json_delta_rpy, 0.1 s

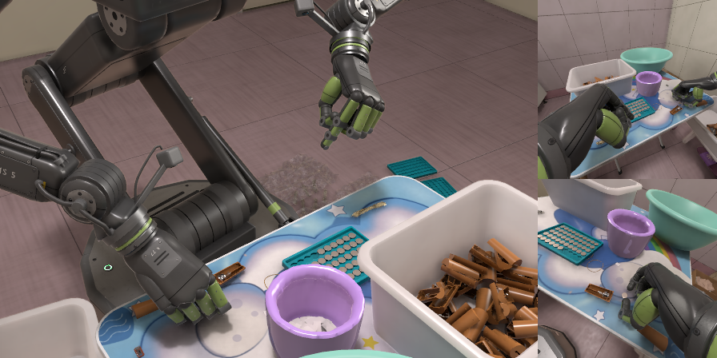R 364 -257 1, 1 36 -93, 100 -2 0, 7, tips 17 31 106, 18 63 108, 6 43 74, -10 40 66, -21 39 60. L 344 6 135, 1 -60 -80, -95 26 -20, 0, tips 21 -44 81, 18 -48 125, 6 -44 75, -10 -40 66, -22 -39 60. Camera 827 -602 624, -57 57 -59, 71 71 0

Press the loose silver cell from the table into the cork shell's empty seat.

{"right": {"position": {"x": 0.0, "y": -0.1, "z": 2.1}, "rotation": {"roll": -3.2, "pitch": -1.0, "yaw": 1.9}}}
